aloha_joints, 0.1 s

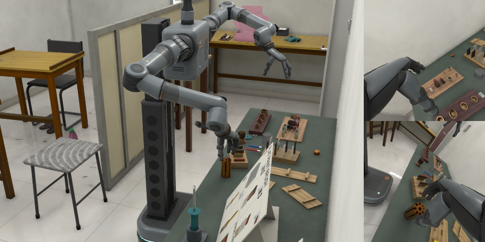R joints -41 75 16 118 109 -58 -73, 329 -405 105, 0 0 -100, 36 93 0, 55, tips 17 11 123, 27 82 124, 6 83 124, -13 40 67. L joints 60 100 -63 126 -99 43 -137, 472 193 284, -3 -16 -99, -98 18 0, 96, tips 17 13 122, 29 -106 123, 6 -107 125, -18 -107 121. Torso joints 719. Base. Camera 583 -1856 885, -27 88 -39, 96 29 -1
[1.045, 1.751, -1.104, 2.207, -1.728, 0.745, -2.391, 1.00, 0.017, 0.013, 0.122, 0.029, -0.106, 0.123, 0.006, -0.107, 0.125, -0.018, -0.107, 0.121, -0.709, 1.312, 0.281, 2.063, 1.897, -1.006, -1.270, 0.57, 0.017, 0.011, 0.123, 0.027, 0.082, 0.124, 0.006, 0.083, 0.124, -0.013, 0.040, 0.067, 0.719, 0.000, 0.000, 0.000]

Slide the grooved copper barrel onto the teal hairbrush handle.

[1.044, 1.752, -1.104, 2.207, -1.727, 0.744, -2.392, 1.00, 0.017, 0.013, 0.122, 0.029, -0.106, 0.124, 0.006, -0.107, 0.125, -0.018, -0.107, 0.121, -0.662, 1.297, 0.201, 2.030, 1.871, -0.983, -1.292, 0.58, 0.017, 0.011, 0.123, 0.027, 0.082, 0.124, 0.006, 0.083, 0.124, -0.013, 0.040, 0.066, 0.719, 0.000, 0.000, 0.000]
